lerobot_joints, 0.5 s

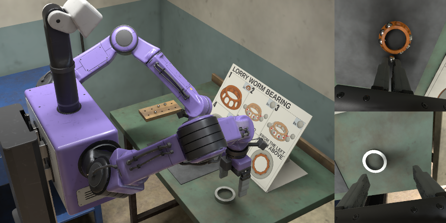R joints 147 39 23 114 106 67 20, 461 -253 964, 0 0 -100, 1 -100 0, 87. L joints 122 -1 42 88 -30 -60 -15, 489 -1 891, 0 0 -100, 100 1 0, 11. Torso joints 745. Base. Camera -204 -1033 1911, 40 73 -56, 87 -49 -1
{"right_j1.pos": 146.6, "right_j2.pos": 38.7, "right_j3.pos": 22.9, "right_j4.pos": 114.2, "right_j5.pos": 105.8, "right_j6.pos": 66.9, "right_j7.pos": 20.5, "right_grip.pos": 93, "left_j1.pos": 121.5, "left_j2.pos": -1.2, "left_j3.pos": 41.7, "left_j4.pos": 88.2, "left_j5.pos": -30.0, "left_j6.pos": -60.0, "left_j7.pos": -14.8, "left_grip.pos": 12, "t1.pos": 745.0, "forward.pos": 0.0, "left.pos": 0.0, "turn_left.pos": 0.0}

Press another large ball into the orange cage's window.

{"right_j1.pos": 146.5, "right_j2.pos": 38.7, "right_j3.pos": 22.9, "right_j4.pos": 114.1, "right_j5.pos": 105.8, "right_j6.pos": 66.9, "right_j7.pos": 20.4, "right_grip.pos": 93, "left_j1.pos": 121.2, "left_j2.pos": -0.4, "left_j3.pos": 40.9, "left_j4.pos": 88.9, "left_j5.pos": -31.0, "left_j6.pos": -58.8, "left_j7.pos": -15.4, "left_grip.pos": 9, "t1.pos": 745.0, "forward.pos": 0.1, "left.pos": 0.0, "turn_left.pos": 0.0}
